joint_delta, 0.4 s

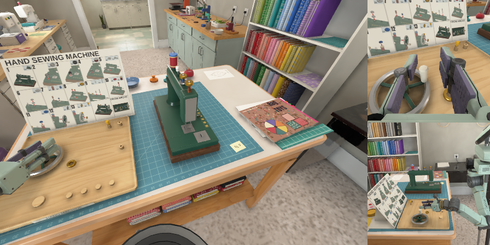R joints -107 46 55 117 84 68 29, 649 309 101, 91 -33 -24, -34 -94 2, 38. Torso joints 616. Base. Head -17 43. Camera 235 -24 481, 70 -22 -68, -30 -96 0

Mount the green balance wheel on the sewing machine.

R488448500476482496625500 B500500500
